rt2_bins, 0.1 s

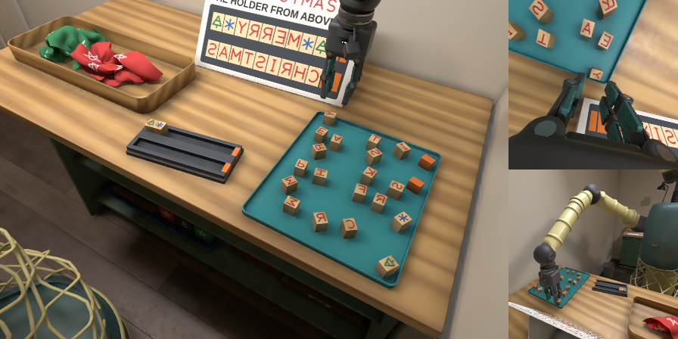R 907 -145 84, -2 0 -100, -50 87 1, 35. Base. Camera 395 -594 523, 38 57 -73, 84 -54 1

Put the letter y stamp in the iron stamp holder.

0 128 128 126 128 128 128 175 128 128 128
